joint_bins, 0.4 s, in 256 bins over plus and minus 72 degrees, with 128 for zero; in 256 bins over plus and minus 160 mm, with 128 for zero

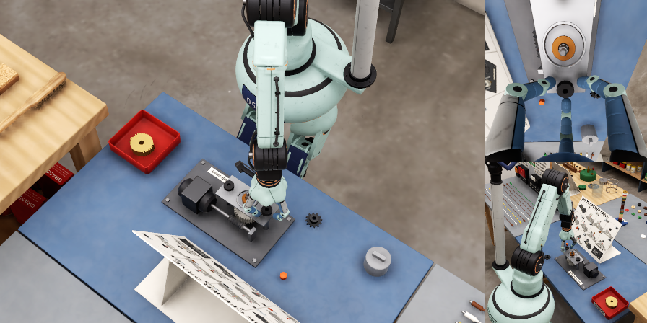R joints -31 30 119 -9 24 -109, 344 224 108, 0 1 -100, -85 53 0, 39, tips 0 -27 147, 24 14 147, -23 14 146. Torso joints 282. Base. Camera 1095 720 1711, -43 -33 -84, -60 80 0

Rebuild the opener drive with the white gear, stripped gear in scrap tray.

128 128 128 128 128 43 51 128 133 129 125 125 128 131 125 129 128 128 128 128
